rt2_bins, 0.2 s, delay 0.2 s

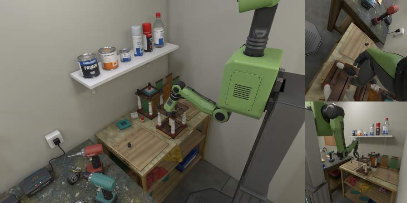R 456 -164 251, 9 -52 -85, 40 80 -45, 41, tips 15 19 124, 24 74 125, 6 75 125, -10 40 66. Base. Camera -13 730 1067, 47 -66 -58, -84 -55 -5

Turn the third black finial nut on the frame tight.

0 127 128 127 118 138 182 147 128 128 128 128 128 128 128 128 128 128 128 128 128 128 128
